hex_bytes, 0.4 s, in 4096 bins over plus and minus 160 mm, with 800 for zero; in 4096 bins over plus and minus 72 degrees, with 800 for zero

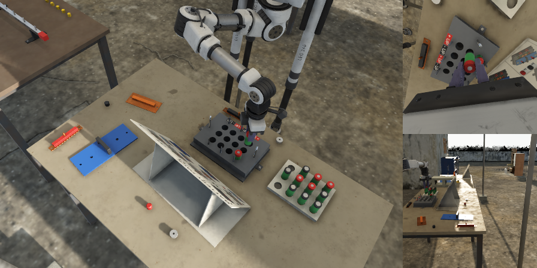R 201 892 644, 0 100 0, 9 0 -100, 25. Base. Camera 1839, 3 81 58, 100 -3 0

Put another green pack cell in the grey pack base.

7D77ED96D800800800FFF800800800
